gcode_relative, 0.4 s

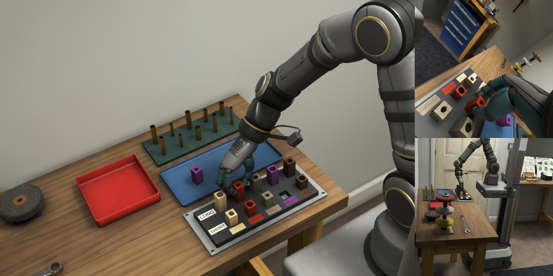R 378 148 885, -1 0 -100, 0 100 0, 19, tips 13 23 104, 20 54 105, 6 54 105. Base. Camera -251 511 1673, 67 -33 -67, -50 -86 -8

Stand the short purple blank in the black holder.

G91 G1 X26.9 Y9.9 Z23.4 A0.5 B-0.1 C2.2 S34.1
M100 (thumb) 0.0 -5.6 0.0
M100 (index) 0.0 7.1 0.0
M100 (middle) 0.0 8.0 0.0
